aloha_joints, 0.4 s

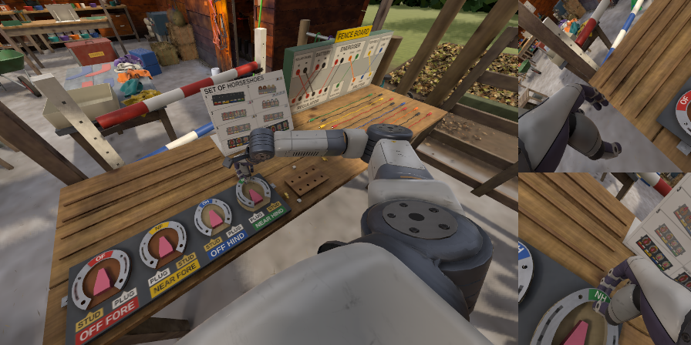R joints 61 61 -74 120 49 -70 60, 502 -231 914, -12 4 -99, 99 4 -12, 14, tips 16 28 124, 21 58 125, 6 56 126, -13 48 120, -28 52 110. L joints 69 81 -62 106 86 -61 4, 530 400 1046, 0 0 -100, -94 34 0, 67, tips 15 -6 124, 24 -87 126, 6 -88 125, -10 -41 66, -22 -39 60. Torso joints 714. Base. Camera 116 -44 1424, 55 -37 -75, -55 -83 0
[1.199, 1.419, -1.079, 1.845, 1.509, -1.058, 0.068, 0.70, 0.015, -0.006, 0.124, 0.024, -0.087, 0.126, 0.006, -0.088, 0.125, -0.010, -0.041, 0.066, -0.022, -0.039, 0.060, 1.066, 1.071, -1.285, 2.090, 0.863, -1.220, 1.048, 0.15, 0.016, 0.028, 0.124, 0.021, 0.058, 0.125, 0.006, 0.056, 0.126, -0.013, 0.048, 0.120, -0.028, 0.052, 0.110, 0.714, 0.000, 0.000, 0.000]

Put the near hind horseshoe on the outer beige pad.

[1.199, 1.420, -1.079, 1.846, 1.509, -1.057, 0.068, 0.69, 0.015, -0.006, 0.124, 0.024, -0.087, 0.125, 0.006, -0.088, 0.125, -0.010, -0.041, 0.066, -0.021, -0.039, 0.059, 1.048, 1.065, -1.292, 2.078, 0.846, -1.206, 1.049, 0.00, 0.020, 0.074, 0.099, 0.020, 0.031, 0.112, 0.005, 0.040, 0.117, -0.012, 0.046, 0.119, -0.028, 0.052, 0.110, 0.714, 0.000, 0.000, 0.000]
